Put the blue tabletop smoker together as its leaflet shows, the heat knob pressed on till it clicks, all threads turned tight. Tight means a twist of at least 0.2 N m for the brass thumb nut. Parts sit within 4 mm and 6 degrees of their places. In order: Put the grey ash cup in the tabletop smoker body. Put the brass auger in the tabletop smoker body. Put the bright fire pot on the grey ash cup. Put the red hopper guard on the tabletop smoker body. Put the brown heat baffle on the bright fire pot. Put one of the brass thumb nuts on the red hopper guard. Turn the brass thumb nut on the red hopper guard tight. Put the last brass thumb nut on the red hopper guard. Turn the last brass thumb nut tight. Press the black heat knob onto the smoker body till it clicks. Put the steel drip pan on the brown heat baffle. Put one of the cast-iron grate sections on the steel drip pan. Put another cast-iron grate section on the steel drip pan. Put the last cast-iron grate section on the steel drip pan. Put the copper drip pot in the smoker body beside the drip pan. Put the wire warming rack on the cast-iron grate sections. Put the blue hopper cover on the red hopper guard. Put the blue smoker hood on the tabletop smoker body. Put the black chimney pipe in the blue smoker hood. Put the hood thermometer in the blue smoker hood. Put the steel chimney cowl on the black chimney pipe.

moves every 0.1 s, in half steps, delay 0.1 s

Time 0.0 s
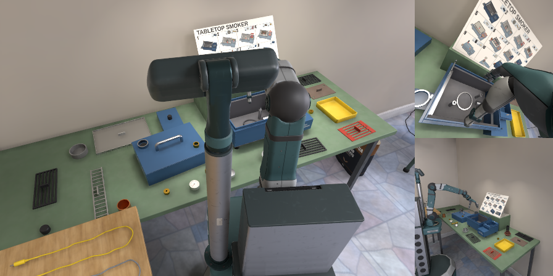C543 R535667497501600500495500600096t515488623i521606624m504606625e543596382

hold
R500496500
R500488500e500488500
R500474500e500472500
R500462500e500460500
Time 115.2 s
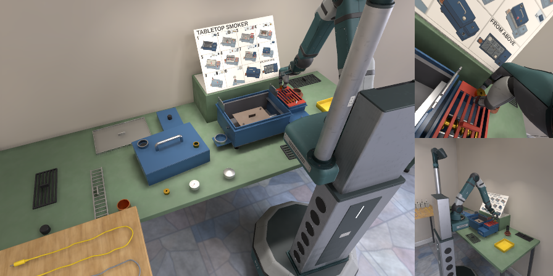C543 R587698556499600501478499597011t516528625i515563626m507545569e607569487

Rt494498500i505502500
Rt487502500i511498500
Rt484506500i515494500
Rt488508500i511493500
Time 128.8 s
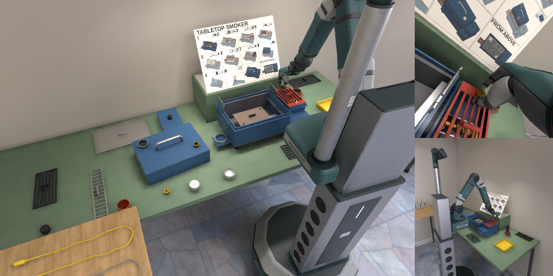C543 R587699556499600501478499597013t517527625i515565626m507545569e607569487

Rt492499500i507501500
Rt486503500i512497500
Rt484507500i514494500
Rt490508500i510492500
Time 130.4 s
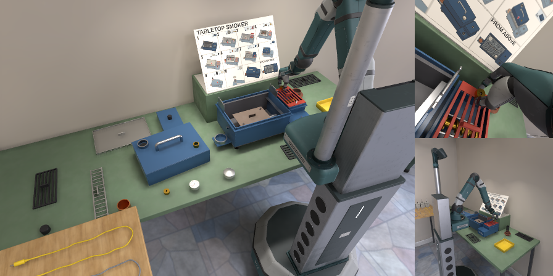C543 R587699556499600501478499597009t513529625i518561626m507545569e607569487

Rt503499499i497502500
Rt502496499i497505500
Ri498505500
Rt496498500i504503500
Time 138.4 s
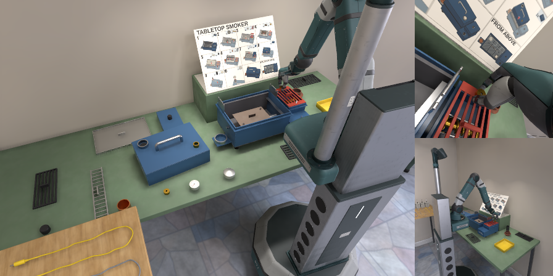C543 R587699556499600501478499597011t519528625i516563626m507545569e607569487

Rt496497500i500504500
Rt491499500i506502500
Rt486503500i513498500
Rt485507500i515494500
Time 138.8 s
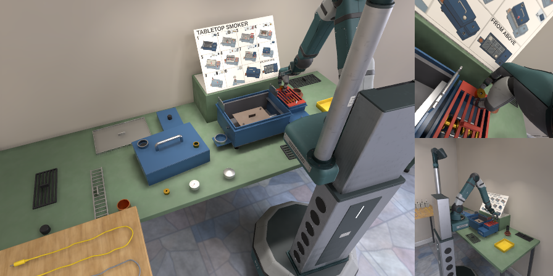C543 R587699556499600501478499597016t512525625i519567626m507545569e607569487

Rt490508500i510492500
Rt500511499i501489498
Rt509514498i494485496
Rt513516497i491484494
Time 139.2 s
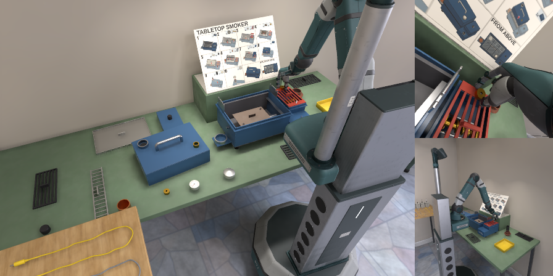C543 R587699555500600501478499597003t501533625i530557625m507545569e607569487

Rt514511499i493489496
Rt514510499
Rt515511498i494489495
Rt514513496i494488494
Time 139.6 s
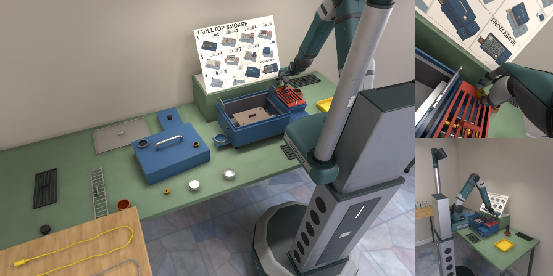C543 R587699555499600501478499597004t504532625i527557626m507545569e607569487

Rt514515495i494487494
Rt513516494i494486494
hold
Rt511518494i496485494
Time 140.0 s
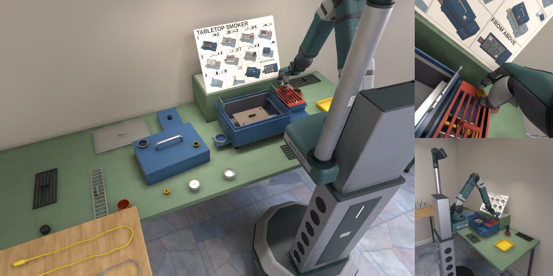C543 R587699556500600501478499597009t511529625i521561626m507545569e607569487

hold
Rt504499500i497502500
Rt502496499i499505500
Rt500496500i499505500
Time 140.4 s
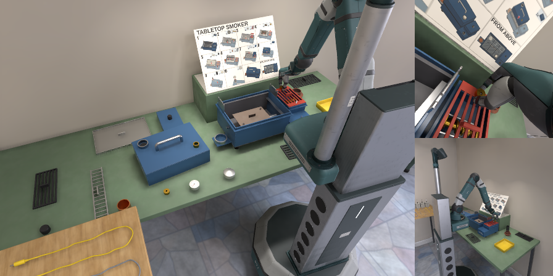C543 R587699556499600501478499597011t516527625i515563626m507545569e607569488

R500500500t495498500i504503500
Rt488501500i510499500
Rt485505500i515495500
Rt487507500i513493500
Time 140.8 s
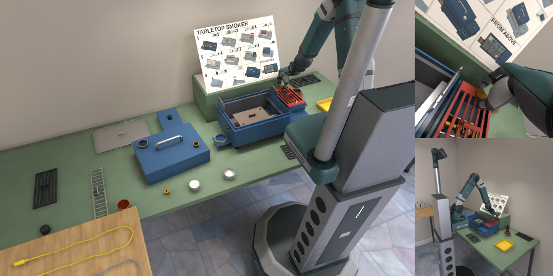C543 R587699556499600501478499597015t509525625i522566626m507545569e607569488

Rt496510500i505491499
Rt506514499i496487497
Rt512516498i491484495
Rt515511499i493488496
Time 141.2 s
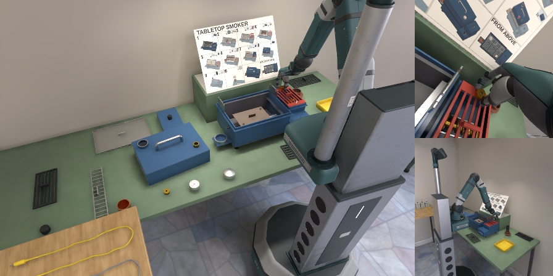C543 R587699555500600501478499597001t502534625i529556625m507545569e607569488

Rt514510498i494489496
Ri494489495
Rt514512496
Rt514514496i494488494
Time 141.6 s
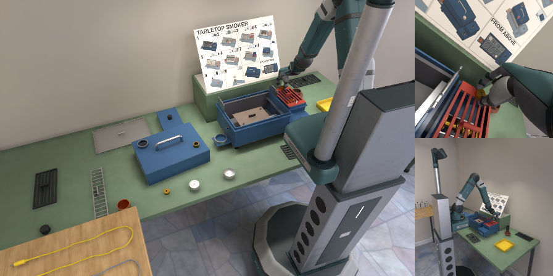C543 R587699556499600501478499597005t505531625i526558626m507545569e607569488

Rt514515495i495487494
Rt513517495i494486494
Rt512518494
hold
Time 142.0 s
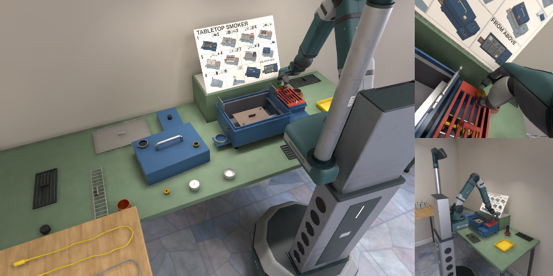C543 R587699556499600501478499597009t511529625i519561626m507545569e607569488

Rt505500499i498501500
Rt503498499i499504500
Rt502496499i499505500
Rt498497500i502503500
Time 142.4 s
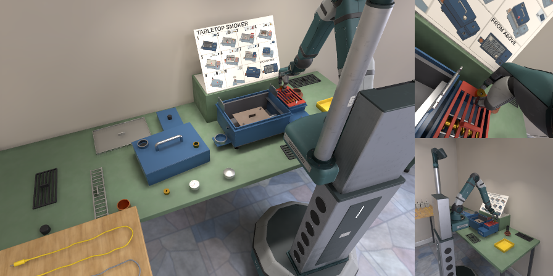C543 R587699556499600501478499597013t517527625i515565626m507545569e607569488

Rt491499500i508501500
Rt485504500i513496500
Rt485507500i514493500
Rt492509500i508492499
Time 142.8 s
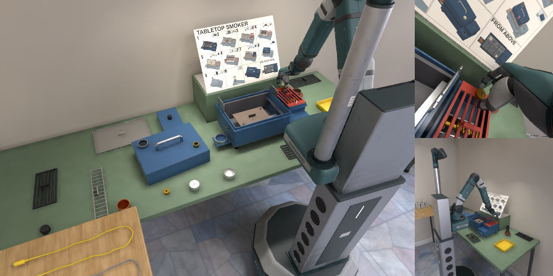C543 R587699556499600501478499597014t506526625i525565626m507545569e607569488

Rt502512500i500489498
Rt510515499i493485496
Rt512516497i491484495
Rt514511498i493488496
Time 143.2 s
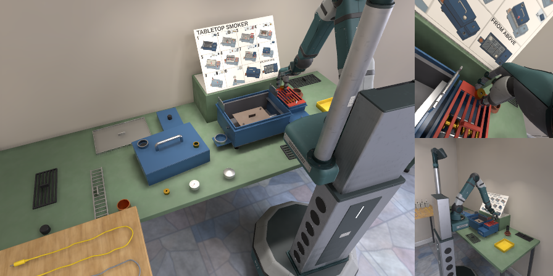C543 R587699555499600501478499597002t502534625i529556625m507545569e607569488

Rt514511498
Rt514512497i494488494
Rt514513496i493488494
Rt515514495
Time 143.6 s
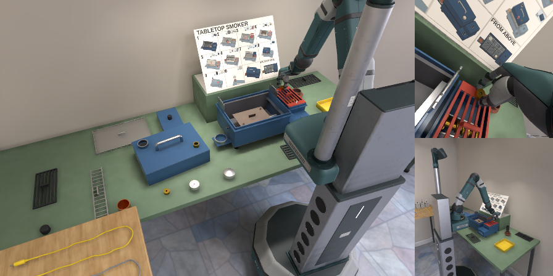C543 R587699556499600501478499597005t505531625i526558626m507545569e607569487

Rt514516495i494486494
Rt514517494
hold
Rt509519494
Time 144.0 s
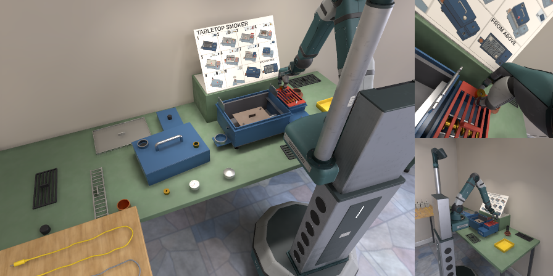C543 R587699556499600501478499597010t513528625i517562626m507545569e607569488

Rt502499500i498502500
Rt500496500i498505500
Rt498496500i499505500
Rt493498500i505502500
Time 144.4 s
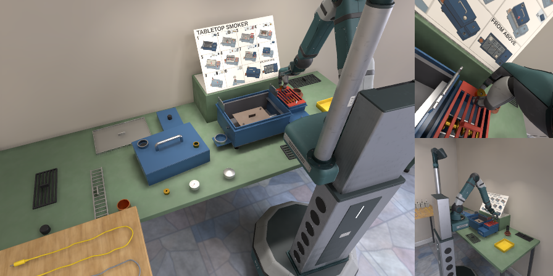C543 R587699556499600501478499597014t518526625i515565626m507545569e607569488

Rt487502500i512498500
Rt484506500i514494500
Rt488508499i511492499
Rt498510499i503491498
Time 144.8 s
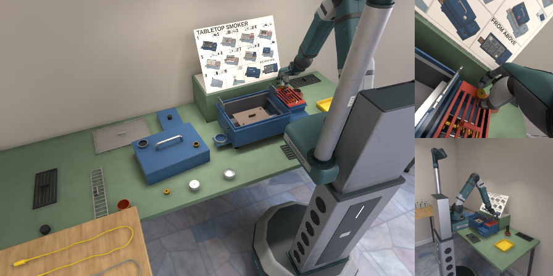C543 R587699556500600501478499597011t503528625i528563626m507545569e607569488

Rt507514499i495487497
Rt512516498i491484495
Rt514511499i493488496
Rt514511498
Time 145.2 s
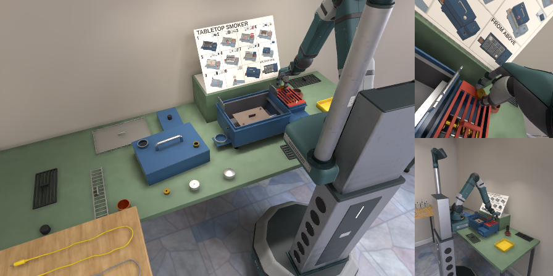C543 R587699555500600501478499597002t502533625i528556625m507545569e607569487

Rt514512497i494489495
Rt514514496
Rt513515495i493488494
Rt512516495
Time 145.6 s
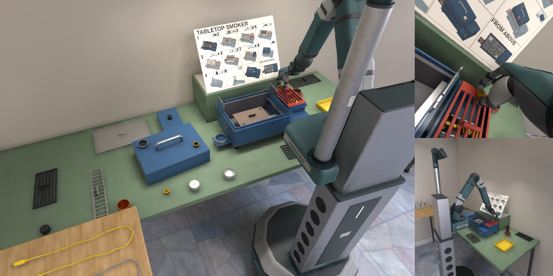C543 R587699555500600501478499597007t508530625i525559626m507545569e607569487

Rt511518494i495486494
Rt509519494i497485494
Rt507519494
Rt500500499i497502500
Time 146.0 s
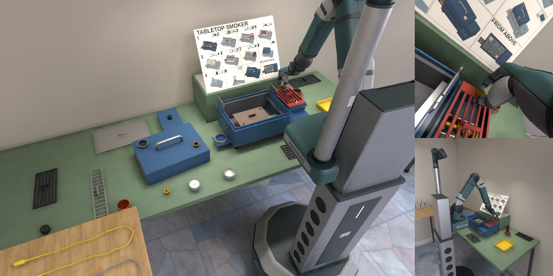C543 R587699556499600501478499597009t518529625i517561626m507545569e607569488

Rt499496499i498505500
R502500499t498495499i499505500
Rt495497500i503503500
Rt488500500i509500500
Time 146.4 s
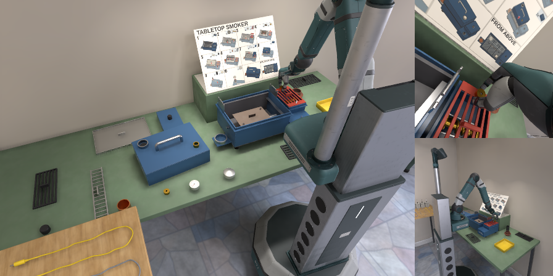C543 R587699556499600501478499597015t518525624i515566626m507545569e607569488

Rt484505500i514496500
Rt485508500i513493500
Rt494509500i507492500
Rt504512500i498488498
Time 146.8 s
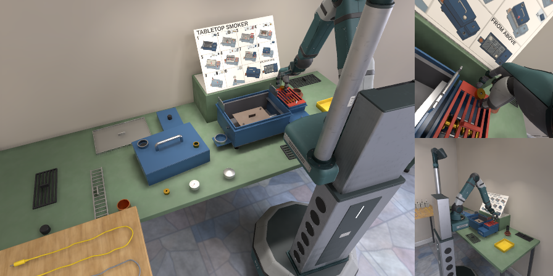C543 R587699556499600501478499597009t501529625i530562626m507545569e607569488

Rt512516498i492484495
Rt515511499
Ri493489496
Rt514511498
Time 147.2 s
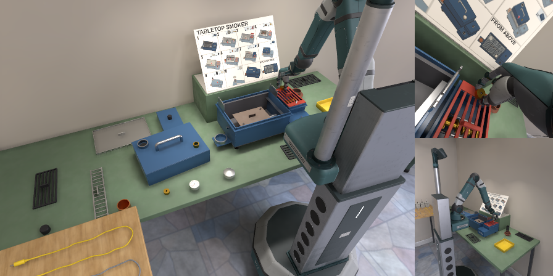C543 R587699555500600501478499597002t503533625i528556625m507545569e607569488

Rt514512497i494488495
Rt513514496i494487494
Rt514515495i494487494
Rt513516494i494486493
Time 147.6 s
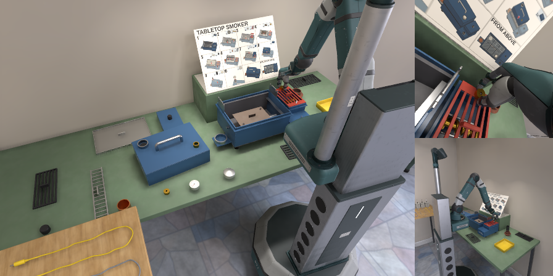C543 R587699556499600501478499597007t508530625i524559626m507545569e607569488

Rt512518494i496485494
hold
Rt504500500i497501500
Rt503498500i497503500
